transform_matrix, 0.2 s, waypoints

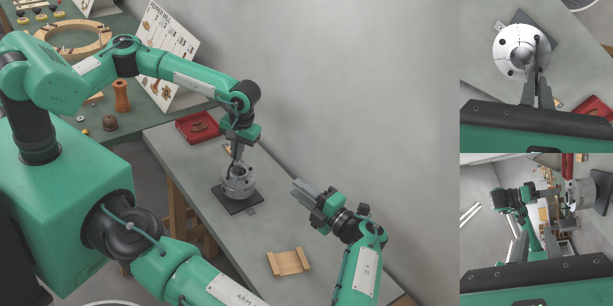R 470 -374 1092, 18 98 1, 0 1 -100, 25. L 542 -136 1015, -2 3 -100, -14 99 4, 7. Base. Camera -238 -661 1855, 61 43 -66, 61 -79 5
right matrix: 0.984 0.004 0.178 0.470 -0.178 0.006 0.984 -0.374 0.003 -1.000 0.007 1.092; gripper: 0.025
left matrix: -0.990 -0.137 -0.019 0.542 -0.138 0.990 0.034 -0.136 0.014 0.036 -0.999 1.015; gripper: 0.007
base: 0.000 0.000 0.000

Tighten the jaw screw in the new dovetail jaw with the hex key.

right matrix: 0.984 0.004 0.178 0.471 -0.178 0.008 0.984 -0.376 0.002 -1.000 0.009 1.091
left matrix: -0.996 0.089 -0.006 0.546 0.089 0.996 0.007 -0.158 0.006 0.006 -1.000 1.012; gripper: 0.005
